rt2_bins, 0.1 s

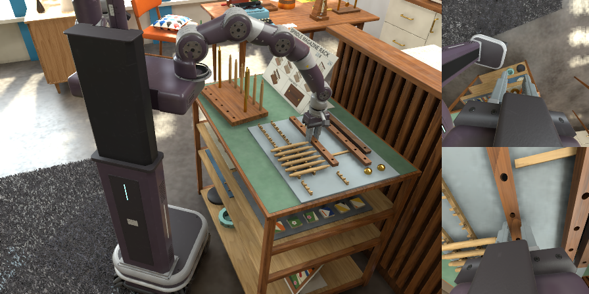R 256 -645 25, 0 1 -100, 59 -81 -1, 25. L 311 272 300, 0 1 -100, 99 13 0, 34. Base. Camera -985 -625 908, 75 23 -62, 29 -96 -1

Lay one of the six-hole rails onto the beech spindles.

0 128 128 140 128 128 128 255 128 128 128 128 128 128 164 128 128 128
